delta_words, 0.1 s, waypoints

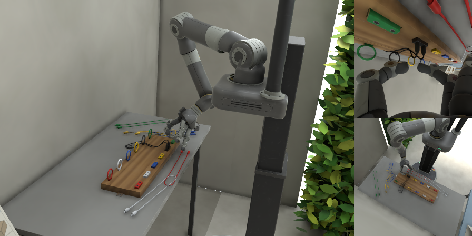R -2 758 1679, -71 62 -34, 43 0 -90, 18, tips 0 -22 157, 30 122 159, 0 20 160, -30 124 157. Base. Camera 851, 2 37 93, 100 -6 0

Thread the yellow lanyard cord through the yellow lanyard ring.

R left 26 up 17 away 26 tipaway 1 cw 14 tipright 4 open 1t500499500i500503497m500500500r500500500 B500500500
